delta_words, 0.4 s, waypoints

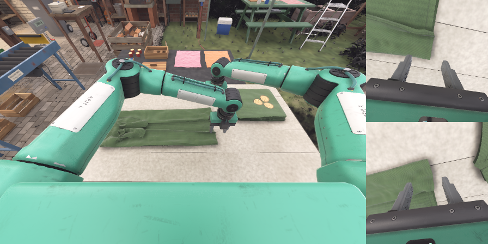R 176 522 537, 1 100 0, 100 -1 -4, 58. L 176 529 327, 0 100 -1, 100 0 0, 59. Base. Head 0 54. Camera 631, 0 81 58, 100 0 0

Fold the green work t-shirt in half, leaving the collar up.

R left 2 down 2 ccw 5 L right 8 down 2 near 2 ccw 1 B500500500 E500499
